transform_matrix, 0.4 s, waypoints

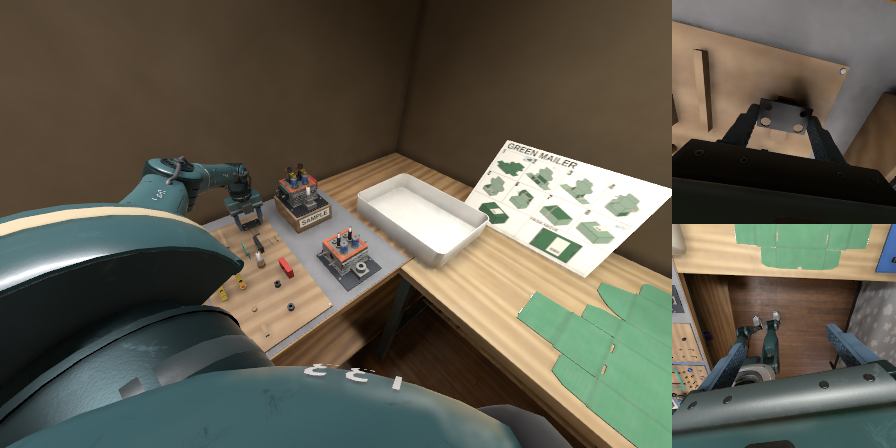R 368 -310 493, 0 0 -100, 0 -100 0, 110. L 388 684 25, -1 1 -100, 96 -27 -1, 65. Base. Head 38 42. Camera 95 52 582, 58 46 -67, 62 -79 0
right matrix: 1.000 -0.002 0.000 0.368 -0.002 -1.000 0.000 -0.310 0.000 0.000 -1.000 0.493; gripper: 0.110
left matrix: 0.269 0.963 -0.008 0.388 0.963 -0.269 0.008 0.684 0.006 -0.010 -1.000 0.025; gripper: 0.065
base: 0.000 0.000 0.000
head: 0.664 0.734

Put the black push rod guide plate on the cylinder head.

right matrix: 1.000 -0.002 0.000 0.367 -0.002 -1.000 0.000 -0.310 0.000 0.000 -1.000 0.493
left matrix: 0.269 0.963 -0.007 0.417 0.963 -0.269 0.008 0.589 0.005 -0.009 -1.000 0.088; gripper: 0.062
head: 0.662 0.733
